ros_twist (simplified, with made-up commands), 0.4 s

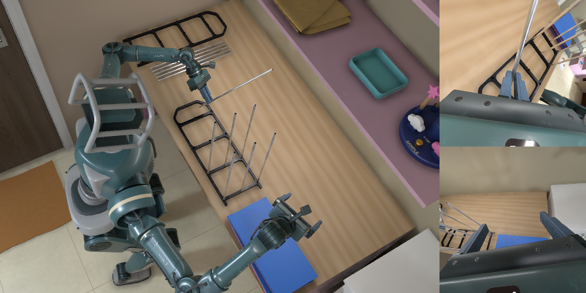R 513 -413 446, 74 36 -57, 44 -90 0, 110. L 462 260 114, 28 -69 -67, -70 -62 35, 7. Base. Camera 8 -785 1728, 23 44 -87, 94 -32 8

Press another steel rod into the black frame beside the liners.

right_twist: {linear: {x: 0.000, y: 0.000, z: 0.000}, angular: {x: 0.00, y: 0.00, z: 0.00}}
right_gripper: {position: 0.110}
left_twist: {linear: {x: -0.148, y: -0.158, z: -0.011}, angular: {x: -0.57, y: -0.72, z: -0.70}}
left_gripper: {position: 0.000}
cmd_vel: {linear: {x: 0.000, y: 0.000}, angular: {z: 0.000}}
